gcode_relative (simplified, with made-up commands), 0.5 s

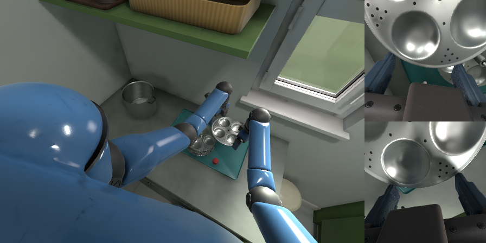R 591 -21 176, 1 2 -100, 92 -39 0, 94. L 662 155 174, -2 -5 -100, -93 38 0, 94. Base. Camera 93 38 901, 50 31 -81, 53 -85 0

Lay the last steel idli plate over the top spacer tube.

T1 G91 G1 X-55.3 Y89.5 Z-2.4
T2 G91 G1 X-56.1 Y89.0 Z-2.1 A0.0 B0.0 C0.0 S93.9
